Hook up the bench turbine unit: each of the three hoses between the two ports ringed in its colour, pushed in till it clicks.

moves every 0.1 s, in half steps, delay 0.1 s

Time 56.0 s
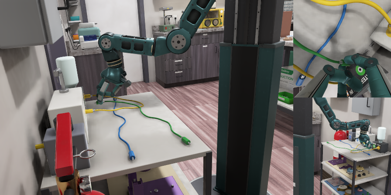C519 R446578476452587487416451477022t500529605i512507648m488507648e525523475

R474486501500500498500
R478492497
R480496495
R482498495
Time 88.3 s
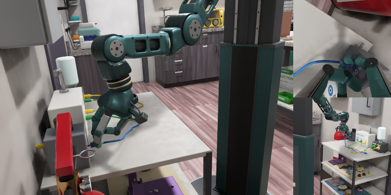C519 R463575385453587487416451477021t500529604i512507648m488507648e525511432

hold
hold
Rt500500499
hold
Ri502501498m498501498
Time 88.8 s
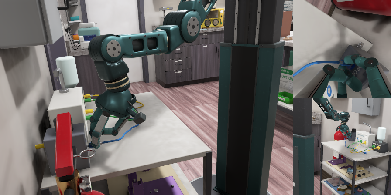C519 R462575385454588487415452476021t500529604i512507648m488507648e523509431

Ri507504499m493504499
Rt500500501i507504499m493504499
Ri510506501m490506501
Rt500501502i505503504m495503504
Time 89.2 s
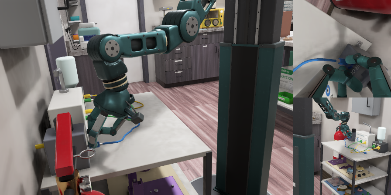C519 R460575385453587487416451477028t500529604i517510647m483510647e523508431

Rt500501502i501501504m499500504
Ri498499503m502499503
R500500500t500500501i499499502m502499502
hold
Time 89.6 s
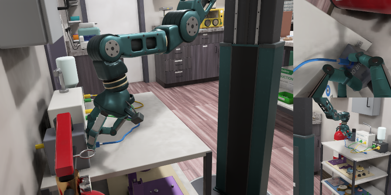C519 R460575385453587487416451477036t500530606i521512651m479512651e523509431

Ri500500501m500500501
hold
hold
R510504502
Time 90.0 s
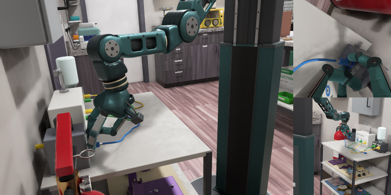C519 R460575385453587487416451477035t500529606i521512652m480512652e523509431

R518508507500500502500
R524510509
R524506509500500502500
R514504505
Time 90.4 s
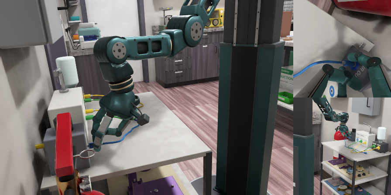C519 R464576386452587487416451477035t500529606i521512652m480512652e526512432

R506502502
hold
hold
Ri492495500m508496501
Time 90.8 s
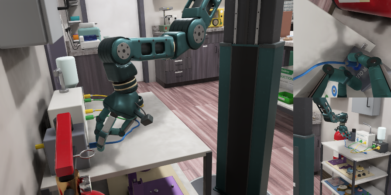C519 R465576386452587487416450477035t500529607i521512652m480512652e528514434

Ri485491493m516491492
Ri484491492m516491492
Ri485491490m515491490
Ri485492489m515492489
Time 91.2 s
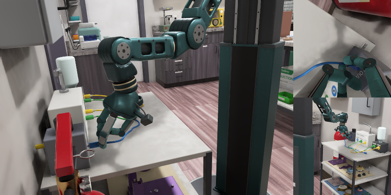C519 R465576386452587487416450477018t500529606i510506648m490506648e528514434

R500500500
Ri486492490m514492490
hold
hold
R496500498
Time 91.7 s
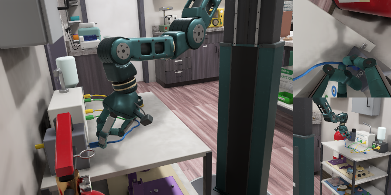C519 R465576386452587487416450477017t500529607i509505648m491505647e528514433

R492502494500502502500
R488500492
R482498491
R476496491t500500498
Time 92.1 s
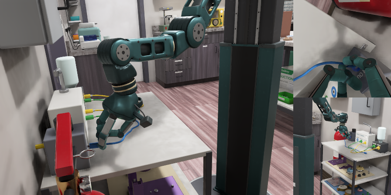C519 R465577386452587487416450477017t500529606i509505647m491505647e527513433

R472496493
R468494491t500500499
R470496493t500500501
R470496493t500500502
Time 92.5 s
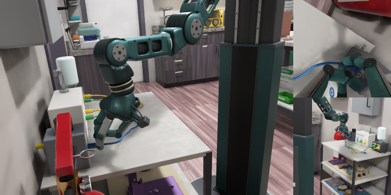C519 R463577385453587488416451477017t500529605i509505647m491505646e525510431

R470496493
hold
hold
R480498495
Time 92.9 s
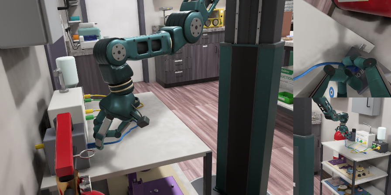C519 R463577385453587488416451477017t500529607i509505646m491505646e524510431

R490498498
R500500500
R506502502
R506502502t500500499
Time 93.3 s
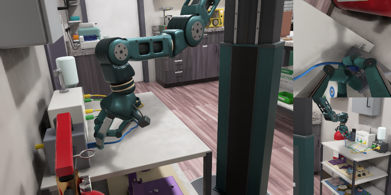C519 R464577385451586487417450477017t500530606i509505647m491505647e526512432

hold
R504500500t500500501
Rt500500501
Ri502501498m497502499
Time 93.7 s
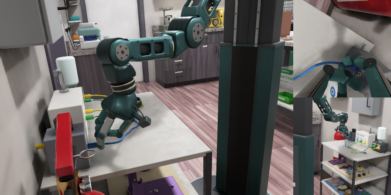C519 R464577385451586487417449478017t500530607i509505647m491505647e527513433

Rt500499498i507504499m493504499
Rt500499497i507504499m493504499
Ri507504499m493504499
Ri512507503m487507503
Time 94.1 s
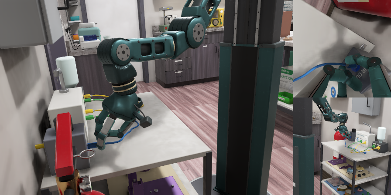C519 R465577385451586487417450478026t500529604i515509646m485509646e527513433

Ri509505505m491505505
Rt500500501i504502504m496502504
Ri501500503m500500503
Rt500501502i500500502m500500502
Rt500501502i500500502m500500502
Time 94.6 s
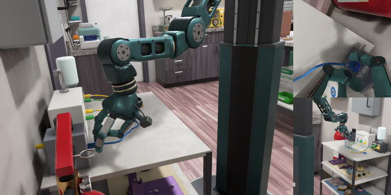C519 R465577385451586487417450478039t500529605i524514651m476514651e527513433

hold
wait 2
R508482506500502500500
R519468517500504504500
R532466545497514514500
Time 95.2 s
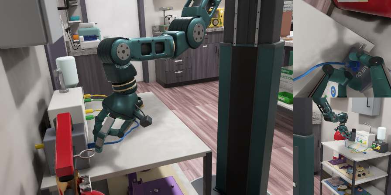C519 R465575386451586487417450478040t500530606i524514652m476514652e528514433

R541472574497524522500
R545480592499532526500
R542488598499534526500
R538492599499536522500
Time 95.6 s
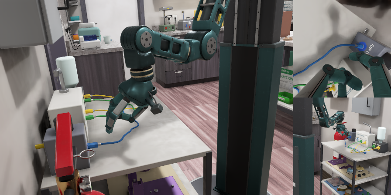C519 R472569399439579494422439491040t500530606i524514652m476514652e541526444

R532494601499538518500
R518494603501540514500
R504496604502542508500
R490498604500544504500
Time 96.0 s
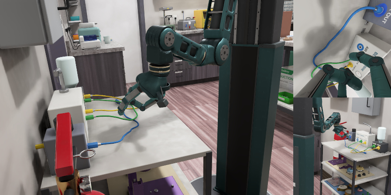C519 R479567421429570512431428511040t500530607i524514652m476514652e555533458

R482502601500544502500
R476502601502544500500
R476500603502544500500
R478500603500542500500
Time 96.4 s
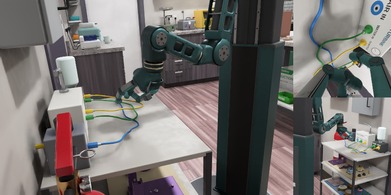C519 R476567443436569534439427532040t500530606i524514652m476514652e556534462

R484502603498540500500
R488504606498538500500
R492506606496536498500
R492510602494536494500
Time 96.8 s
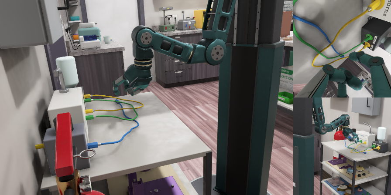C519 R472568466448569550451428549040t500530607i524514652m476514652e553534466

R491514594490534492500
R475524571484530487500
R460532545477524485500
R455532516475516485500
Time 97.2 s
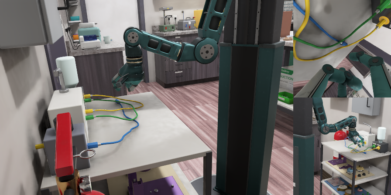C519 R470571486466576555461435566040t500530606i524514652m476514652e546532470

R460528501478510487500
R476518495486506493500
R492506498
hold
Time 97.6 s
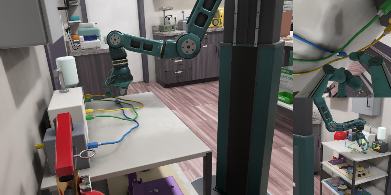C519 R462577487478586546462450578040t500530606i524514652m476514652e534528472

hold
R500500498
hold
hold
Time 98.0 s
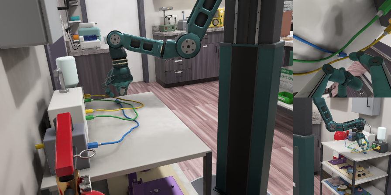C519 R462577487478587545463450578040t500530606i524514652m476514652e534528473

R500500498
hold
hold
hold
